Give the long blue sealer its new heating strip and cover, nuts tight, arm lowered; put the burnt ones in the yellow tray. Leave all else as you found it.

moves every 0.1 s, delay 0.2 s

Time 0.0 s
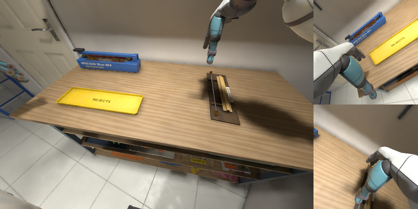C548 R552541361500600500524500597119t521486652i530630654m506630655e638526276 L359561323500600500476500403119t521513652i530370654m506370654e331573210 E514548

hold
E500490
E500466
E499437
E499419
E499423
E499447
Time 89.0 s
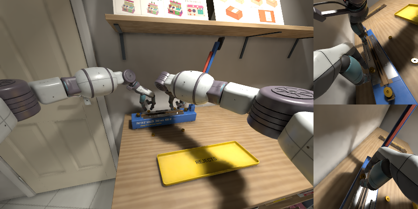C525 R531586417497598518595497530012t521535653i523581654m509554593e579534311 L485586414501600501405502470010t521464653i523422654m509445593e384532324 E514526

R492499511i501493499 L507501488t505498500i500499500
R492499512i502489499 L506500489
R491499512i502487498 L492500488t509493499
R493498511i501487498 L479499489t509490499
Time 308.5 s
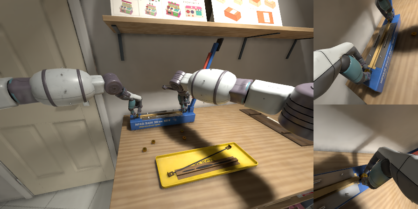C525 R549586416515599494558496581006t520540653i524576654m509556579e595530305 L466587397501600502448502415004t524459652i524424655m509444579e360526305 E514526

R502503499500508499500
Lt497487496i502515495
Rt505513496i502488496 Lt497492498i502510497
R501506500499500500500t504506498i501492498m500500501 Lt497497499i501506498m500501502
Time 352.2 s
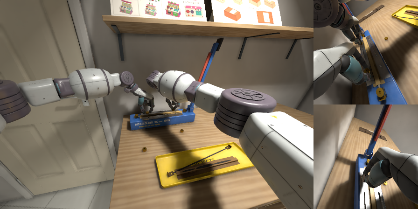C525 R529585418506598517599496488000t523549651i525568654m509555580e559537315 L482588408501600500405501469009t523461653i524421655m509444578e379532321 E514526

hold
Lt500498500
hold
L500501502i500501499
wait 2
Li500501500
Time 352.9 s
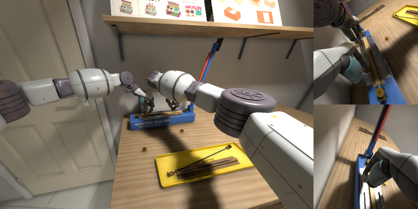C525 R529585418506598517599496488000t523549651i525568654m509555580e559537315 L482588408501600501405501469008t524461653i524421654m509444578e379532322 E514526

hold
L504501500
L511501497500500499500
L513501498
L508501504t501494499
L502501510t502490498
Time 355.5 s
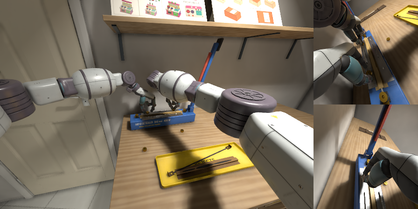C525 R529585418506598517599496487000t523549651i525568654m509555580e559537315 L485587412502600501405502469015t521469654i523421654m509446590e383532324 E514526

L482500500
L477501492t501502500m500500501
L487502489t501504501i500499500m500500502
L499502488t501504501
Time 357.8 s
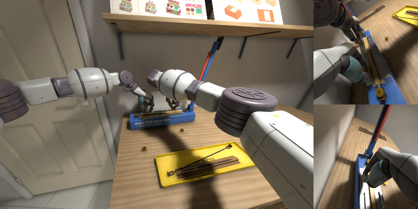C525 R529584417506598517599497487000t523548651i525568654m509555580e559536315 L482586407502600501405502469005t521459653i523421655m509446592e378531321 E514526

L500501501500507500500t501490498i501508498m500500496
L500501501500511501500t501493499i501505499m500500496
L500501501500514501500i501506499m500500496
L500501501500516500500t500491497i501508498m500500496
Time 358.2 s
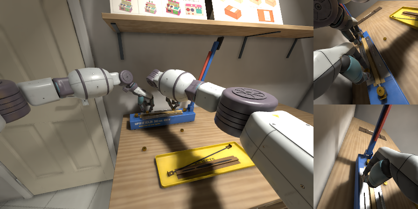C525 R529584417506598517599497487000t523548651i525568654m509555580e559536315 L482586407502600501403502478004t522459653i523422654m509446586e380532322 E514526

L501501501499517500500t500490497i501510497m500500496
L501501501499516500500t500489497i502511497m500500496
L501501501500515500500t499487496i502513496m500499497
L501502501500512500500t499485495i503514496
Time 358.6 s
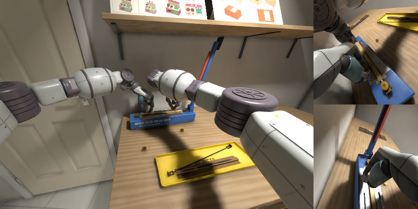C525 R529584417506598517599496487000t523548651i525568654m509555580e559536315 L482586407502600500400502501004t523458653i523422654m509446581e385534325 E514526

L500502501t498483494i502516495m500498499
hold
Lt498484495
L500502501500501500500i503516495
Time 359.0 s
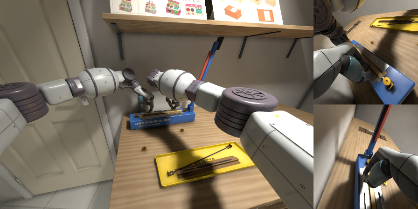C525 R529584417506598517599497487000t523548651i525568654m509555580e559536315 L482586408502600500401502511004t524458653i523422654m509444579e388535327 E514526

hold
hold
R500501501500500500500
hold
Lt496484495
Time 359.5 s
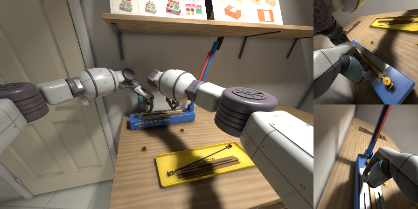C525 R529584417506598517599496487000t522548651i525568654m509555580e559536315 L482586407502600500401502512004t524458653i524422654m509444579e388535327 E514526

hold
Ri502489496 Lt498490497i502510497
Rt500501500i501497498m500500502 Lt500498499i500502499
Rt499490502i499508501m500499509 Lt501500500i500499500
Rt499485502i498515501m500499511 Lt500501500
Rt499483503i498515502 Li500499500
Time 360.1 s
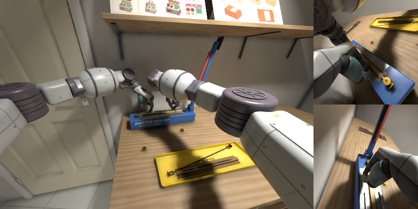C525 R529584417506598517599497487000t522548651i525569653m509555583e559536315 L482586407502600500401502512006t525459653i524421654m509444579e388535327 E514526

Rt499487502m500500505 Lt499501500
Rt500496500 Lt499503500i499497500
Lt499504500i499496500
Rt500502500
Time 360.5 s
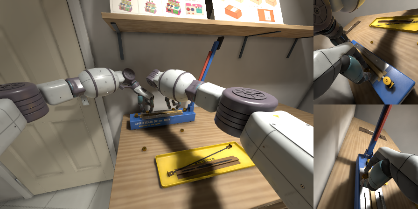C525 R529584417506598517599497487017t521531653i523584655m509554592e559536315 L482587407502600500401502512009t524461653i523419654m509444579e388535327 E514526

Lt499504500i500499500m500501506
R500499500 L500498500t498503500m500502509
R500494500 L500491498500499501500t498503500i500501500m499502509
R500490497500499500500 L500487493500497501500m499500507
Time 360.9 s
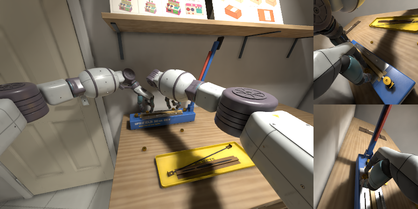C525 R529584417506598517599497487016t521533653i523584655m509554593e559536315 L482586407502600500401502512014t523466653i523416654m509445584e388535327 E514526

R502489488500495500500e522486496 L500490479500493500500m500501504
R505492479500489501500e544481491 L499495466500489500500m500500503
R509495470500485501500e556474486 L499497454500485500500m500500502
R510499463499482501500e560479482 L500498446499483501500
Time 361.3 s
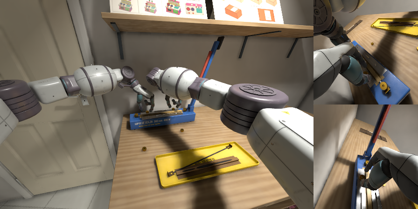C526 R529580413504598518600497495016t521533653i523584655m509554593e568531313 L482583399501600500400501503015t522467653i523417654m509447591e381532322 E514526

R510500461499481502500e558484480 L499498443499482501500
R509501462498480502500e552481478 L499499443499482500500
R508502463498480502500e548479476 L500498444499482500500e468494470
R508506464498480501500e545488476 L499501444499482500500e472497472
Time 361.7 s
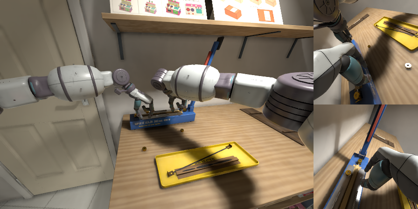C525 R533580398498598518597497522016t521533653i523584655m509554593e592522305 L482582377500600501403500476015t522467653i523417654m509446592e364528309 E514526

R508512469499481501500e541500478 L499504446499481501500e476497475
R507519476499481502500e536506481 L499510451498481501500e482498480
R505526482498482502500e530513484 L500520460498482501500e487504487
R503528487499484501500e526522487 L500528470499484501500
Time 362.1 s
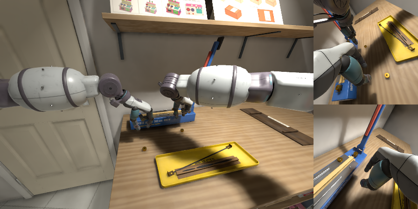C525 R536585385492598516587499549016t521533653i523584655m509554593e609520296 L481584354499600500413499451015t522467653i523417654m509446592e354526299 E514526

R502524492499487501500 L500529480499487500500
R502520494499490501500 L500526487499490500500
R501513495500493501500 L499519493499493501500
R501508496500496501500 L500511496500496501500
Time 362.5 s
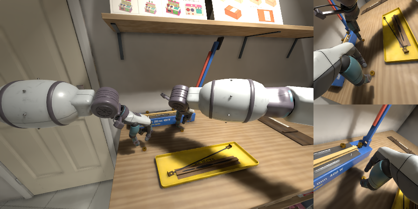C525 R537595380489599513576500565016t521533653i523584655m509554593e618528291 L481595344499600499425498434015t522467653i523417654m509446592e352529297 E514526

R501503499500498500500 L500505498
hold
R500500500
hold
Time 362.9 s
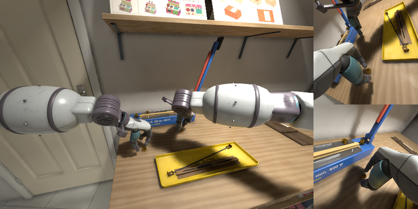C525 R537597379488598513573500568016t521533653i523584655m509554593e619529290 L481598343498600499427498432015t522467653i523417654m509446592e352530297 E514526

hold
R500500500
hold
L500499499
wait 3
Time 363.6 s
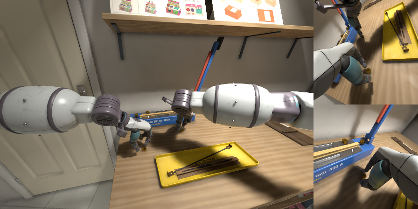C525 R537597379488598513573500568016t521533653i523584655m509554593e619529290 L481598343498600499427498432015t522467653i523417654m509446592e352530297 E514526

R504506503 L503506505
R508512505 L506511509500500499500
R508517505 L506516508
R504518503 L503517505
R500513500e501504500 L500513501
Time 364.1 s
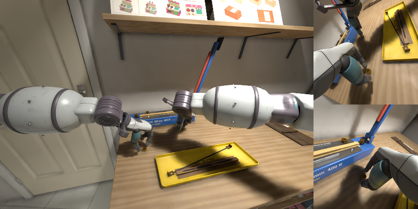C525 R539600380488599512573500568016t521533653i523584655m509554593e620532290 L483601345499600499427498432015t522467653i523417654m509446592e354531300 E514526

R499507499 L499507500
hold
Rt500499500 L500502500
Ri499499499
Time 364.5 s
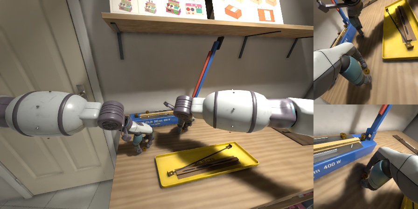C525 R539604381488598513573500568015t521534653i523584655m509554593e620533290 L483605346499600499427498432015t522467653i523417654m509446592e355532300 E514526

Rt500498500 Li500500501
Rt500501500i500497500 Lt500498500
Rt500504500i500496500 Lt499495500i500503500
R500502501 Li500506500
Rt500505500i501495500 Lt500495500
Rt500505500i500496500 L500502500t500496500i501506500
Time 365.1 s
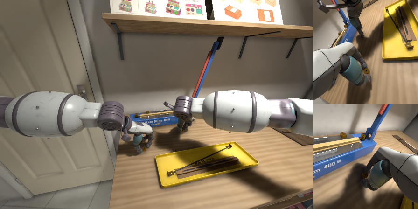C525 R539604381488598512573500568012t521535653i523580655m509554593e620533291 L483605346499600499427499432010t521463653i523418655m509446592e354532300 E514526

Rt500505500i500496500 Lt500496500i501507500
Rt500506500i500495500 Lt500499500i501504499
Rt500505499i500497499 Lt501494498i502509497m500500499
Rt501511497i501491497m500500497 Lt501487496i502515495m500500496
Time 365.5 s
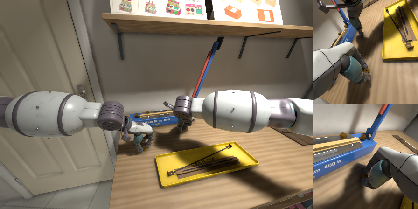C525 R539604381488598512573500568008t521537654i523577655m509554593e620533291 L483605346499600499427499432006t521461654i523422656m509446592e354532300 E514526

Rt502518494i503485495m500499496 Lt502482494i503518494
Rt502519494i503484495m500500496 Lm500500496
R501500501t502519494i503483494m500500496 L500500500m500500496
R501498501m500500496 L500498500m500500496
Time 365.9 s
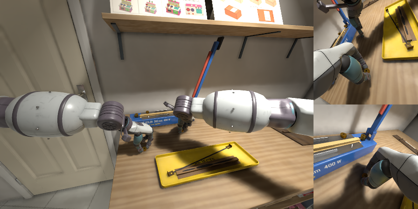C525 R539604381488598512573501568005t522539653i524575655m509554589e620533291 L483605346499600499427499432004t521460653i524424655m509446589e354532300 E514526

R500495500t501515496i502485495m500500496 L500495500m500500496
R500492500t501509497i501490497m500500496 L500492500
Rt501508498i501492498m500500496 Lt503484495m500500496
Rm500500496
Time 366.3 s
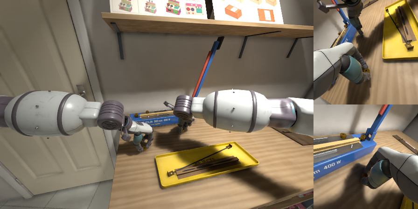C525 R539603381488598512573500568005t521539653i524575655m509554584e620532290 L483604345499600499427498432004t521459653i525424655m509446584e354531300 E514526

R500500500m500501497 L500500500
Rm500501498 Lt504484495m500499498
L500498500
R500496500500501500500 L500493503500501500500
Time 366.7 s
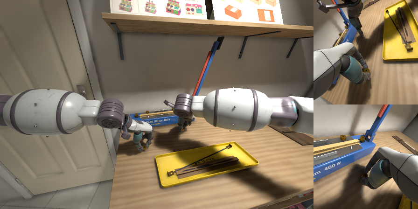C525 R539602381488598513573500568006t521539653i524576655m509555580e620532290 L483603345499600499427498432004t521459653i525424655m509446580e354530300 E514526

R499491501500503500500 L500486506500503500500e499498499
R499485502500505500500 L501478509500505499500e499495498
R498481503500506499500e492488504 L500471512500506499500e501492498
R498475504500508499500e489485506 L501463519500508499500e503488501
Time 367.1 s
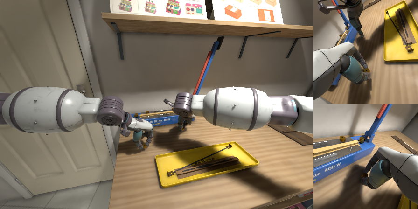C525 R539599381488598513575500566006t521539653i524576655m509555579e619530291 L483599347499600499425498434005t522459653i524424655m509445579e354529299 E514526

R497470505500510499500e486484507 L501461527501510499500e507487504
R497472507500510499500e484486509 L501470537501512499500e510490509
R496475511500511499500e482487510 L502481545500512499500e516496516
R494479515500511499500e478488512 L502492551500511499500e518501519
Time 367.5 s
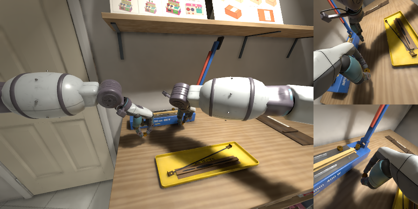C525 R539589383491599515583499556006t521539653i524576655m509555579e614524294 L484584356500600500417500444005t522459653i524424655m509445579e356524301 E514526

R493484519500511499500 L502498552501510499500e521503521
R492490521501510499500 L502500549501509499500e522504521
R492493522501509499500t501509498i501491497m500501499 L502499545501508499500e522504520
R493497519501508499500t501511497i501489497 L501500537501507500500e519505517
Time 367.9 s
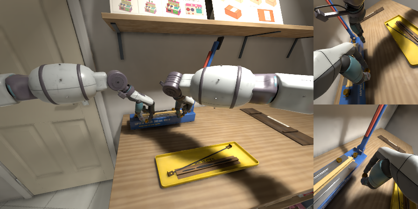C525 R536580389494599516591499542006t521539653i524576655m509555579e604521299 L485580377501600499409501458005t522459653i524424655m509445579e365525310 E514526

R494498516500506499500t502513496i502487496 L501500529502505500500
R495500511500504499500t502515496i502486496 L501500519501504500500
R497500507t501509498i501491498 L500500512501502500500
R499500503501501500500t501508499i501492498 L501499506
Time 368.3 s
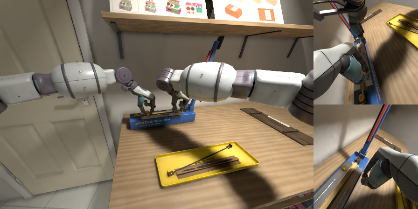C525 R533579397497599516595498533006t522539653i524576655m509556578e595521303 L485580392502600500405501467005t522459653i524424655m509445579e372526315 E514526

Rt501508498
Lt504483495m500499499
hold
R500500501
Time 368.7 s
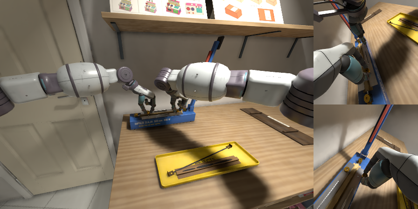C525 R533579398497599517595497531007t522539653i524576655m509556578e594521304 L485580394502600500405502469005t522459653i524424655m509445579e373526316 E514526

R499502506 L500502499
R498503511 L500504499
R497504512501501499500 L499505500
R497503510 L499504500
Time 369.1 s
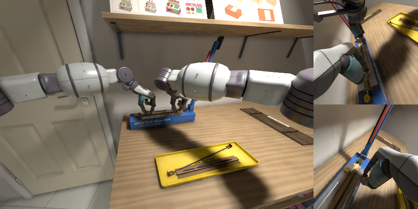C525 R533579400497599517595497531007t522539653i524576655m509556578e592522305 L485580394502600501405502469005t523460653i524424655m509444578e373527316 E514526

L500502500500501500500
R500499502
hold
L500500499
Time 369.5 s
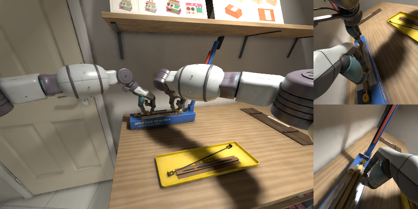C525 R532581403498598518595496530007t522539653i524576655m509556578e590523306 L485582394502600500405502469005t523460653i524424655m509444578e373527316 E514526

R500500500
R500502500 L499502500
R501504500 L500504500500499499500
R501505500499499501500 L500505500
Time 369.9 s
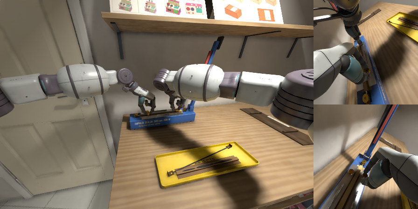C525 R532580404498598518595496530007t522539653i524576655m509556578e590523306 L485582394502600501405502469005t523460653i524424655m509444578e373527316 E514526

R500504500 L500505500500500500500
R500503500500500500500 L500503500
R500503499e499498500 L500503500
R500503499 L500504500e501502501
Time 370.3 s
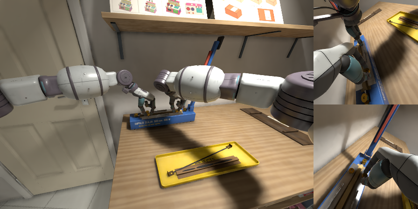C525 R532582404497598517595497531007t522539653i524576655m509556578e590524306 L485584394502600501405502469005t523460653i525424655m509444578e372528316 E514526

R500503500 L500506500e499505500
R500506501 L500507500
R500500501 L500500501
hold
